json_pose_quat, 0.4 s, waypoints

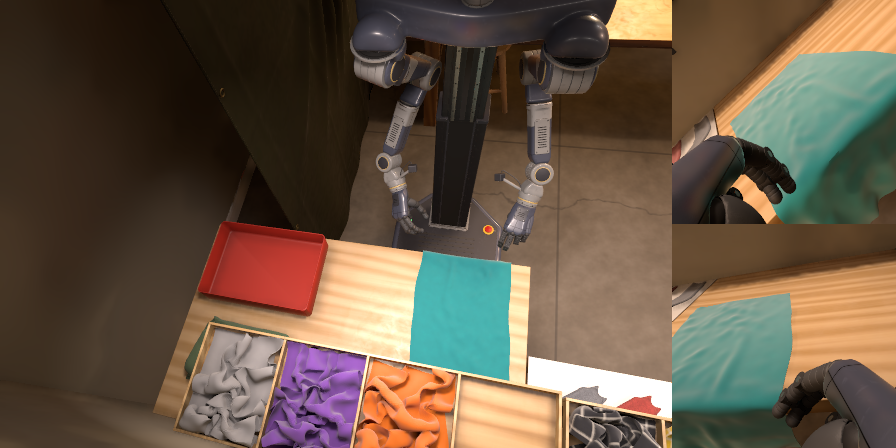R 215 -87 54, 17 71 -69, 97 -23 1, 41, tips 15 19 125, 23 74 126, 6 75 125, -10 40 66, -21 39 60. L 235 185 51, 21 -6 -98, -94 25 -22, 41, tips 15 -19 125, 24 -75 125, 6 -74 126, -10 -40 66, -22 -39 59. Base. Camera 893 0 1436, -40 -24 -88, -22 96 -16
{"right": {"position": [0.215, -0.087, 0.054], "rotation": [0.243, -0.719, -0.571, -0.313], "gripper": 0.041, "thumb": [0.015, 0.019, 0.125], "index": [0.023, 0.074, 0.126], "middle": [0.006, 0.075, 0.125], "ring": [-0.010, 0.040, 0.066], "little": [-0.021, 0.039, 0.060]}, "left": {"position": [0.235, 0.185, 0.051], "rotation": [0.065, -0.606, 0.788, -0.087], "gripper": 0.041, "thumb": [0.015, -0.019, 0.125], "index": [0.024, -0.075, 0.125], "middle": [0.006, -0.074, 0.126], "ring": [-0.010, -0.040, 0.066], "little": [-0.022, -0.039, 0.059]}, "base": [0.000, 0.000, 0.000]}

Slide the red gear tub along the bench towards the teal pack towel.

{"right": {"position": [0.227, -0.121, 0.103], "rotation": [0.172, -0.772, -0.561, -0.245], "index": [0.023, 0.075, 0.126], "little": [-0.022, 0.039, 0.059]}, "left": {"position": [0.241, 0.196, 0.102], "rotation": [0.024, -0.608, 0.793, -0.037]}}
